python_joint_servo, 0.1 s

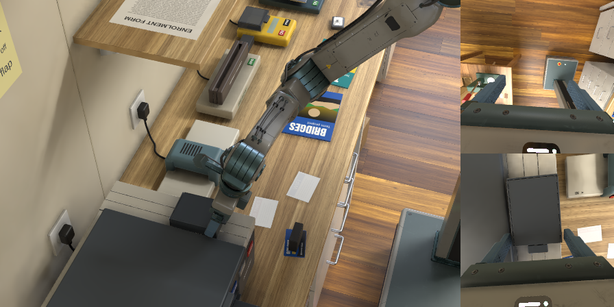R joints 16 44 85 24 -100 83, 527 -625 227, 0 -31 -95, -100 0 0, 93. L joints -10 146 119 139 -56 19, 451 378 581, 0 0 -100, 0 -100 0, 110. Torso joints 927. Camera 1429 -252 1493, -63 -24 -74, -33 94 -2
right.servo_j([0.276, 0.762, 1.480, 0.423, -1.747, 1.444])
right.gripper.move(0.093)
left.servo_j([-0.182, 2.557, 2.081, 2.428, -0.976, 0.331])
left.gripper.move(0.110)
torso.move(0.927)

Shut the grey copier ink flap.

right.servo_j([0.276, 0.763, 1.480, 0.425, -1.748, 1.444])
right.gripper.move(0.099)
left.servo_j([-0.184, 2.558, 2.079, 2.430, -0.976, 0.329])
